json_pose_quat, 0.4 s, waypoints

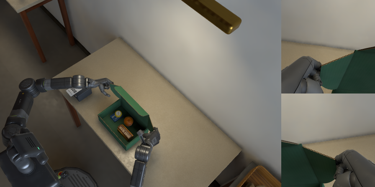R 624 -163 181, 22 67 -71, 95 -31 0, 29, tips 15 17 125, 15 78 125, 6 44 75, -10 40 66, -22 39 60. L 618 178 180, 23 -67 -71, -94 -33 1, 29, tips 15 -17 124, 15 -77 125, 6 -44 74, -10 -40 66, -21 -39 60. Base. Camera 169 -503 1568, 36 35 -86, 75 -65 6
{"right": {"position": [0.624, -0.163, 0.181], "rotation": [0.223, -0.749, -0.542, -0.309], "gripper": 0.029, "thumb": [0.015, 0.017, 0.125], "index": [0.015, 0.078, 0.125], "middle": [0.006, 0.044, 0.075], "ring": [-0.010, 0.040, 0.066], "little": [-0.022, 0.039, 0.060]}, "left": {"position": [0.618, 0.178, 0.180], "rotation": [0.223, 0.754, -0.534, 0.310], "gripper": 0.029, "thumb": [0.015, -0.017, 0.124], "index": [0.015, -0.077, 0.125], "middle": [0.006, -0.044, 0.074], "ring": [-0.010, -0.040, 0.066], "little": [-0.021, -0.039, 0.060]}, "base": [0.000, 0.000, 0.000]}

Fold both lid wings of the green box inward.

{"right": {"position": [0.603, -0.133, 0.180], "rotation": [0.179, -0.819, -0.426, -0.340], "gripper": 0.028, "thumb": [0.015, 0.016, 0.125], "index": [0.015, 0.076, 0.125], "middle": [0.006, 0.044, 0.074], "little": [-0.021, 0.039, 0.060]}, "left": {"position": [0.599, 0.149, 0.179], "rotation": [0.174, 0.826, -0.415, 0.340], "gripper": 0.028, "thumb": [0.015, -0.016, 0.124], "index": [0.015, -0.076, 0.125], "middle": [0.005, -0.043, 0.074]}}
